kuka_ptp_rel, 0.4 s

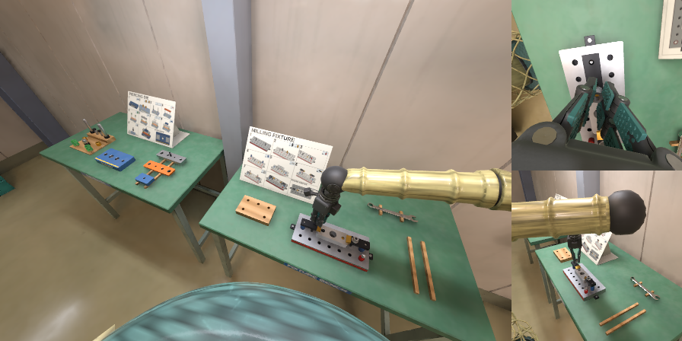R joints 96 45 66 124 -98 -71 -156, 582 -126 976, 0 0 -100, 82 -57 1, 12. Torso joints 791. Base. Camera 130 20 1642, 69 17 -70, 24 -97 0

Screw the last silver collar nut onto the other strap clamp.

PTP_REL {A1 -0.60, A2 -0.74, A3 -0.85, A4 -0.22, A5 -1.06, A6 0.71, A7 0.45}
GRIP(3.1)
